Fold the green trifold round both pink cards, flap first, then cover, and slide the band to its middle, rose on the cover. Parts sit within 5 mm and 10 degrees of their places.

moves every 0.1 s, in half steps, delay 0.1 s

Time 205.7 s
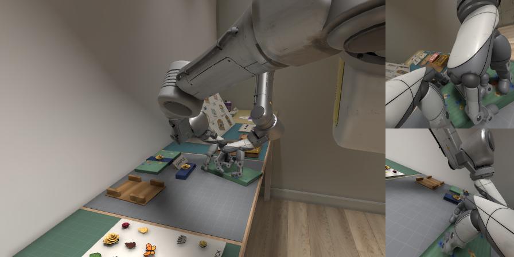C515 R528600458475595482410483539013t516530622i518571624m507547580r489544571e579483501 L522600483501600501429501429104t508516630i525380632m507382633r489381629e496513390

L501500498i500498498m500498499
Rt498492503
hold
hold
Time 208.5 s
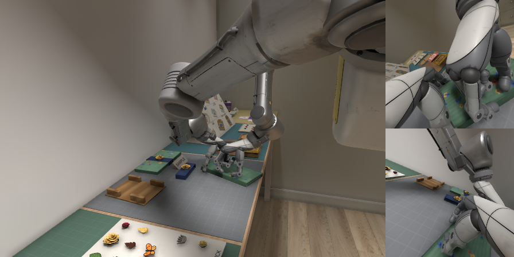C515 R528599457474595482410483539014t516529623i518571624m507547580r489544571e577483501 L521601482501600500429501430104t508517630i524384634m507381632r489380628e496514389

Rt500498501 L499494496t500497501m500502501r500503501
Lt500496502i501502501m500503502r500503502
Rt500499500 Lt500497501i501503501m500501500r500506502
L501496496t500493501i500505501m500502499r500507502
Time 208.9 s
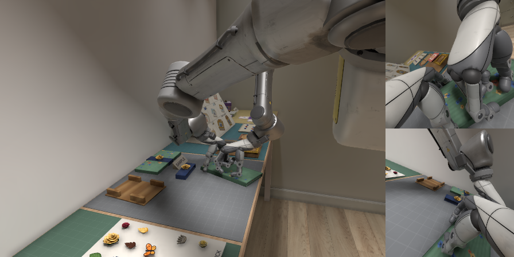C515 R528599457474595482410483539013t516529623i518571624m507547580r489544571e577483501 L521600482501600500429501430104t508514631i524387635m507384634r489383629e496514389

Lt500498500i500499499m500501500r500501500
Lt500501500i500499500m500503502r500499500
Lt500497501i500505502m500499500r500503500
Lt500492502m500500499r500502501
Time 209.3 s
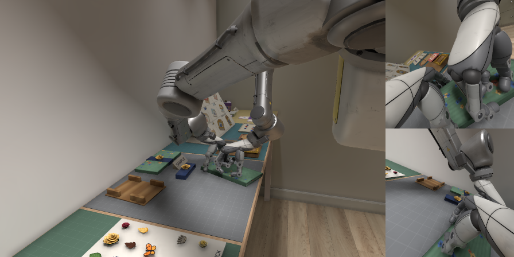C515 R528599457474595482410483539013t516530622i518571624m507547580r489544571e577483501 L521600482501600500429501430104t508513632i525387634m507387635r489387631e495513389

Rt500499501 Lt500488502i500509502m500501499r500504500
Lt500490502m500501500r500503501
Rt500500501 Lt500488503i500510501m500504502
Lt500487504i500511502r500503501
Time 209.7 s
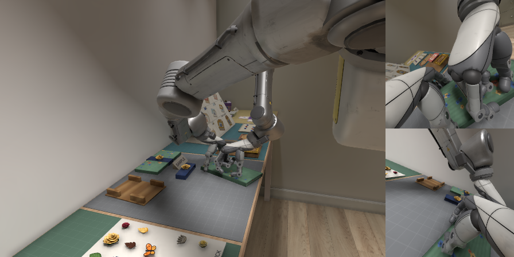C515 R528599457474595482410483539013t516530622i518571624m507547580r489544571e577483501 L521600482501600500429501430104t509510632i525389635m507387634r489389631e495513389

Lt500486504r500502500
Lt500488503i499508501m500501500r500501500
Rt500499500 Lt500487503i499509501m500501500r500502500
L501500496502502500500t500486503
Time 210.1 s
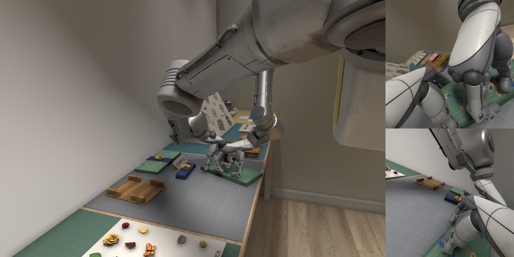C515 R528599457474595482410483539012t516531622i518571624m507547580r489544571e577483501 L521600482500600500429500430104t509511633i525390635m507389635r489390631e495513389

Lt500486503i500509502
R500502498 Lt500486503r500503501
Lt500487503
Rt500500501 Lt500488503
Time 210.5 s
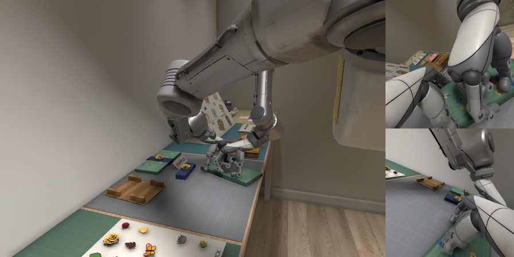C515 R528599457474595482410483539012t516530622i518571624m507547580r489544571e577483501 L521600482500600500429500430104t509511633i525390635m507389635r489390631e495513389

R499504496 Lt499489503i500508502r500502500
L499498496t500487503i500509502
R497504495 Lt500486504
Lt500485504
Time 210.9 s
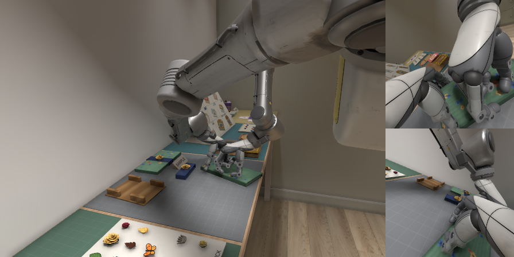C515 R528599457474595482410483539012t516531622i518571624m507547580r489544571e577483501 L521600482500600500429500430104t509511632i525391635m507389635r489390631e495513389

L499500496t499486503r500503501
R497504497 Lt499486503
Lt499486503
L499498496t499486503r500502500
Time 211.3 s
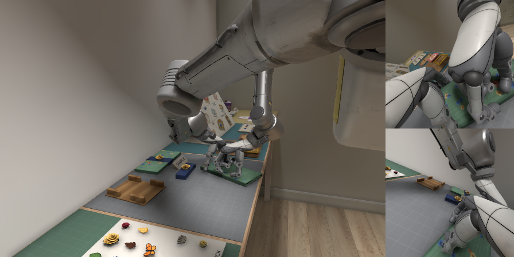C515 R527599457474595482410483539012t516531622i518571624m507547580r489544571e577483501 L521600482500600500428500430104t509511633i525391635m507389635r489390631e495513389

Lt499486503r500501500
R499502496 Lt499486503i499509502r500502500
R500500498 Lt499486503
R500498498 Lt499486503
R500496498 Lt499487503r500503501
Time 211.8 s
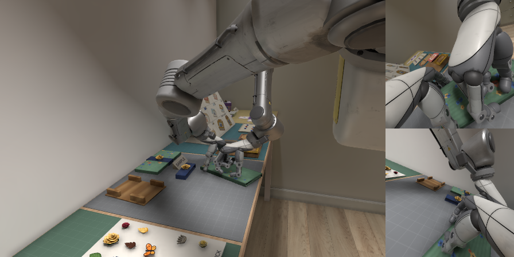C515 R527599456474595482410483539012t516531622i518571624m507547580r489544571e577483501 L521600482500600501428500430104t509511633i525391635m507389635r489390631e495513389

R501494498 Lt499487503
R501494498 Lt499486503
Lt499486503r500502500
Lt499486503
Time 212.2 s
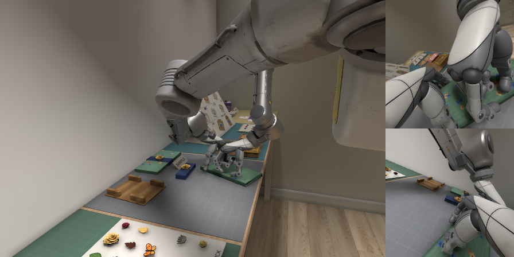C515 R527598457474595482410483539012t516530623i518571624m507547580r489544571e577483501 L521600482500600501428500430104t509511633i525391635m507389635r489390631e495513389

Lt499487503
Lt499487503r500503501
R500492498 Lt499487503
R501482498 Lt499486503
R510474500505498505500 Lt499486503r500502500
R525472502511498514500 Lt499487503
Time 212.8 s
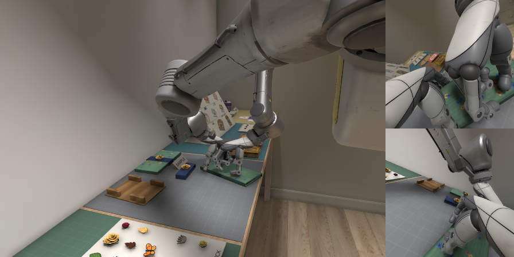C515 R527596457474595483410482539012t516530623i518571624m507547580r489544571e577481501 L521600482500600501428500430104t509511633i525391635m507389635r489390631e495513389

R540478505517498521500 Lt499487503
R551490507520498526500e581550520 Lt499487503r500503501
R553498506523498528500e601568518 Lt499486503
R553498508523498529500e606566512 Lt499487503
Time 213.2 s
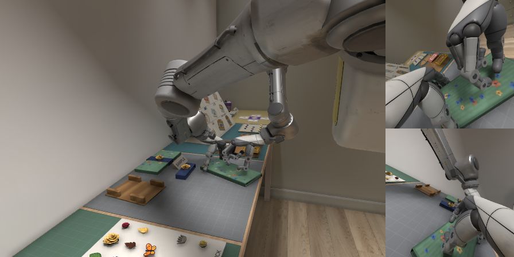C515 R535593459460591494413464534012t516530623i518571624m507547580r489544571e588485504 L521600482500600501428500430104t509511633i525391635m507389635r489390631e494513389

R554496510524498531500e606562504 Lt499487503r500502500
R553500508523498529500e602560497 Lt499487503
R553502508523498529500e590556491 Lt499487503
R553500508523498529500e577552486 L501500496t499486503r500503501
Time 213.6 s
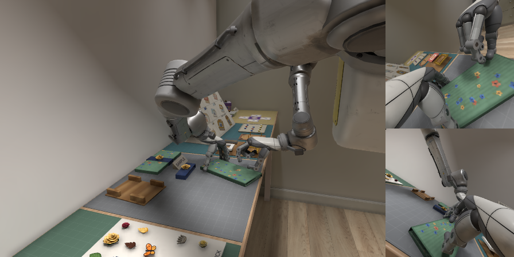C515 R545592462442581508423442525012t516530623i518571624m507547580r489544571e610498506 L521600482500600501428500430104t509511633i525391635m507389635r489390631e494513389

R553500508524498531500e574548485 Lt499486503
R554502510526498531500e568546482 Lt499487503
R554502510525496529500 Lt499487503r501502501
R551504509523496528500 Lt499487503
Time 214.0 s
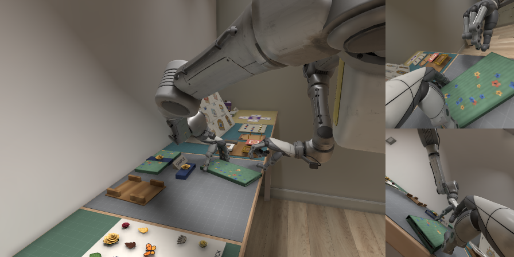C515 R554591465428566519435425514012t516530623i518571624m507547580r489544571e626508503 L521600482500600501428500430104t509511633i525391635m507389635r489390631e494513389

R540510505518498525500e539540481 Lt499486503
R525516500511500514500e530538481 Lt499486503r500501500
R512516499506500507500e516524488 Lt499487503
Lt499487503
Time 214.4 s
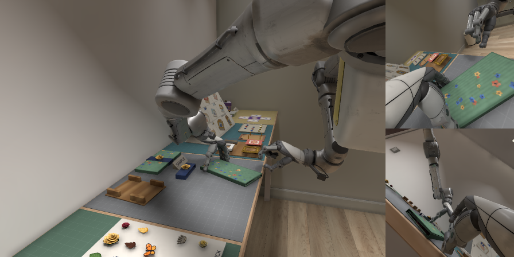C515 R562593467418551525448415502012t516530623i518571624m507547580r489544571e634515499 L521600482500600501428500430104t509511633i525391635m507389635r489390632e494513389

R500502498500500500500 Lt499487503
Lt499487503
Lt499487503
R499494496 Lt499487503
R497486495502502501500 Lt499487503
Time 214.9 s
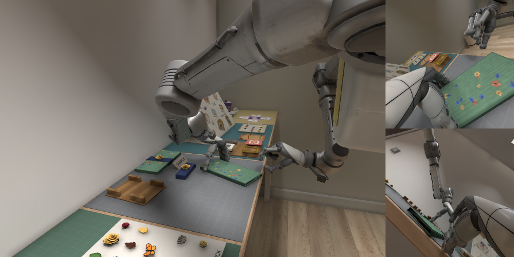C515 R562594467417550525448414502012t516530623i518571624m507547580r489544571e635517498 L521600482500600501428500430104t509511633i525391635m507389635r489390631e494513389

R487482489507510503500 Lt499487503r499502500
R474486477513518503500 Lt499487503
R464490469517524504500 Lt499487503
R459492466518528506500 Lt499487503i500510502r500502501
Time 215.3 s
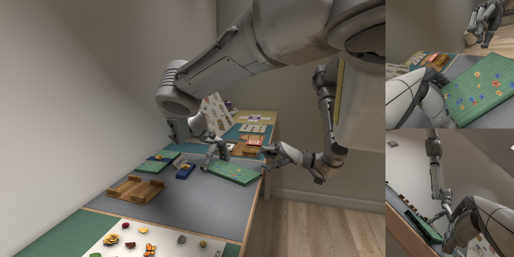C515 R559591464419547536450413501012t516530623i518571624m507547580r489544571e634519498 L521600482500600501428500430104t509511633i525391635m507389635r488390631e494513389

R462494470517526504500e483566471 Lt499487503r500503501
R469496474515522503500e494554473 Lt499487503r500502501
R482498484509514502500e499536480 Lt499487503
R493498489504506501500 Lt499487503
